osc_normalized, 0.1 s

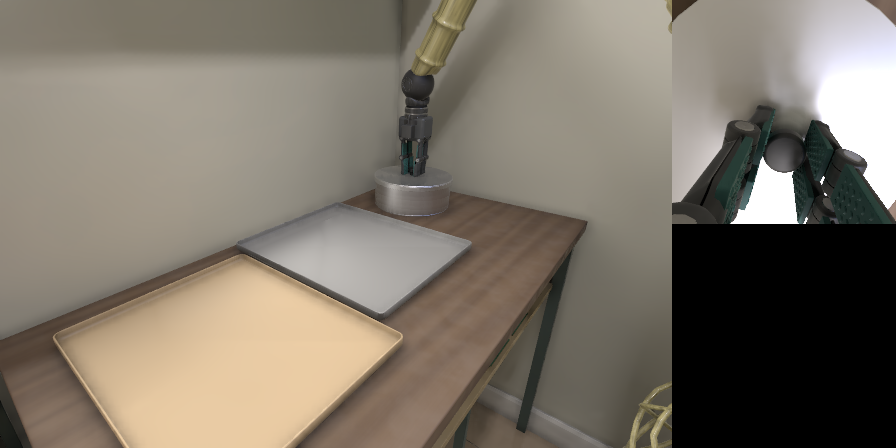R 491 -738 111, -1 0 -100, -79 62 1, 27. Base. Camera 651 366 408, 6 -92 -40, -100 -6 -1

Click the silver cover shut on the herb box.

[0.003, -0.001, -0.017, 0.000, 0.000, 0.000, 1.00, 0.000, 0.000, 0.000]
